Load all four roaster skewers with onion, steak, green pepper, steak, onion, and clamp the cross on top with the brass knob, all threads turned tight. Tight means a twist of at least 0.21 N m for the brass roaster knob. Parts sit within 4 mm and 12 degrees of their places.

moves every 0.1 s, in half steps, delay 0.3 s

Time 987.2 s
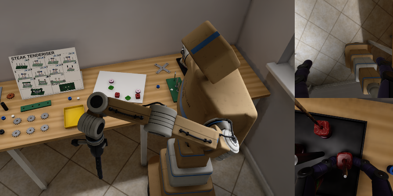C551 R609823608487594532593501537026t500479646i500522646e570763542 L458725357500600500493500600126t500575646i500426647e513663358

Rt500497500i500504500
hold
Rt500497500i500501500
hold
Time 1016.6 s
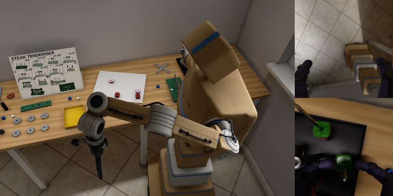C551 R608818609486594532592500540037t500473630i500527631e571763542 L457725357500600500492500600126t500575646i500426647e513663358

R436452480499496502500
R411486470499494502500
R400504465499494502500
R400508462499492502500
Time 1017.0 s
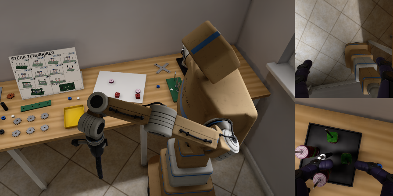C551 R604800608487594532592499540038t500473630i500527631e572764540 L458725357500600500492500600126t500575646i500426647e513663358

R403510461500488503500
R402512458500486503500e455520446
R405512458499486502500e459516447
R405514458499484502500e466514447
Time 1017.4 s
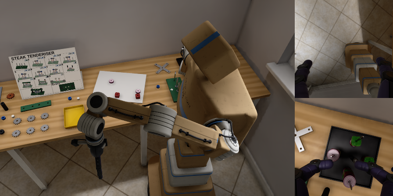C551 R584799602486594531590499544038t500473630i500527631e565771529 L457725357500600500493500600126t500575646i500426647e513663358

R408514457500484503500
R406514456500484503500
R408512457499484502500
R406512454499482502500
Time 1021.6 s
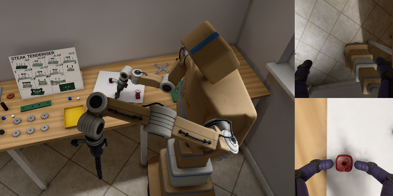C551 R451828525467594504514500599038t500473630i500527631e536773501 L457725357500600500493500600126t500575646i500426647e513662357

hold
Rt500508500i500495500
hold
Ri500495500
Rt500498499i500498499
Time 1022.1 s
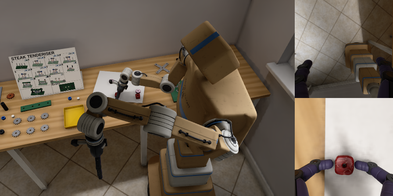C551 R451831525466594505514500599037t500473630i500527631e536773501 L457725357500600500492500600126t500575646i500426647e513662357

Rt500499498i500495497
Rt500503497i500492496
Rt500505498i500492497
Rt500506498i500492497
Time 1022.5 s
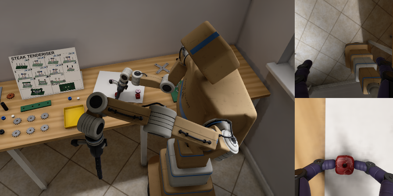C551 R451831525466594505514500599029t500477630i500523630e536773501 L457725357500600500493500600126t500575646i500426647e513662357

Ri500492498
hold
hold
R503474500t500506498i500491497
R506452499
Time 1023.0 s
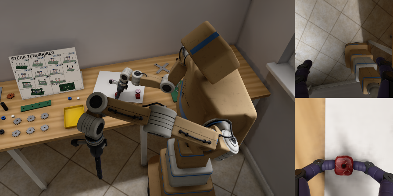C551 R451831525466594505514500599026t500478629i500521630e536773501 L457725357500600500493500600126t500575646i500426647e513662357

R519434508500502500500
R534426521500506500500
R557438537500512500500
R575454550500516500500
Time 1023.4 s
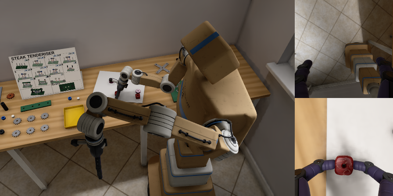C551 R452824525466594505514500599026t500479629i500521630e538773501 L457725357500600500493500600126t500575646i500426647e513662357

R583468556498518499500
R585478557500520497500
R586484558501520498500e535506492
R588488559501518498500
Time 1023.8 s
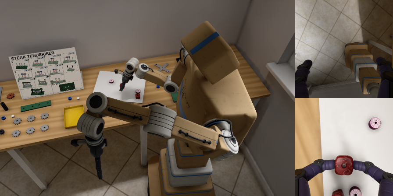C551 R463813532466594508522500598026t500479629i500521630e544775502 L457725357500600500493500600126t500575646i500426647e513662357

R590492560501520498500
R588494559500520500500
R591496559500520500500
R591498561501520498500
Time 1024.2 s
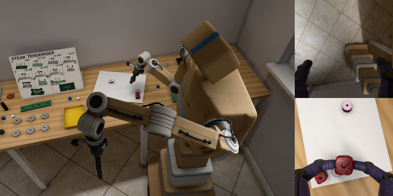C551 R481809545467594512535500594026t500479629i500521630e551776499 L457725357500600500493500600126t500575646i500426647e513662357

R591496561501520496500
R590494560500520497500
R590492560501520498500
R590492560501520498500
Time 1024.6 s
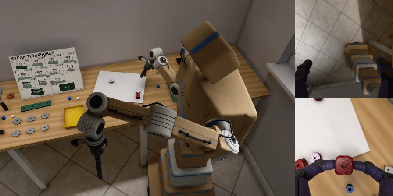C551 R502808560469594517550501587026t500479629i500521630e553777496 L457725357500600500492500600126t500575646i500426647e513662357

R588490559501520498500
R591488561501520498500
R588486559501520498500
R590484560501520498500
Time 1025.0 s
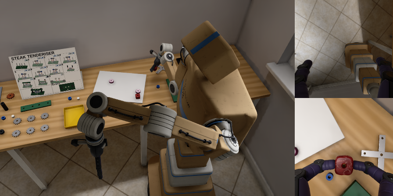C551 R519807571472594520560501580026t500479629i500521630e551776498 L457725357500600500493500600126t500575646i500426647e513662358

R591482559500520497500
R589480557500520497500
R586480558501518498500
R588482556501518498500
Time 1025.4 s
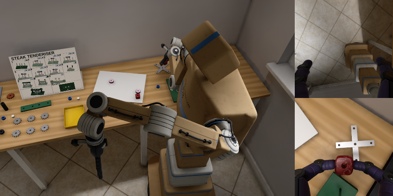C551 R540804586475594525573501569026t500479629i500521630e551775512 L457725357500600500493500600126t500575646i500426647e513662358

R588484556501520498500
R589484557501520498500
R589486557501520498500
R588490556501520498500
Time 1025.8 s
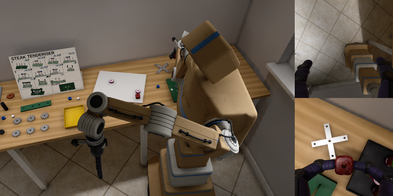C551 R556801597479594527580501560026t500479629i500521630e555773522 L457725357500600500492500600126t500575646i500426647e513662358

R586492555501520498500
R579492551501518498500
R563494539501514498500
R548494529501510498500
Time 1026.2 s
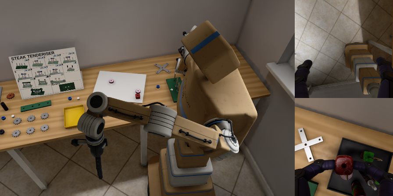C551 R575799610483594530588501547026t500479629i500521630e561768535 L457725357500600500492500600126t500575646i500426647e513662357

R527496514
R510498502501502498500
hold
R501496498
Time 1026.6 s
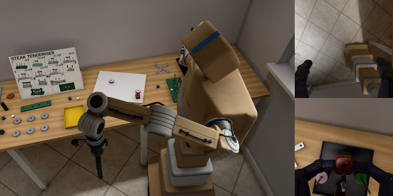C551 R590799620486594531593501537026t500479629i500521630e567761545 L458725357500600500492500600126t500575646i500426647e513662357

hold
R501500498
R502502497
R502506497
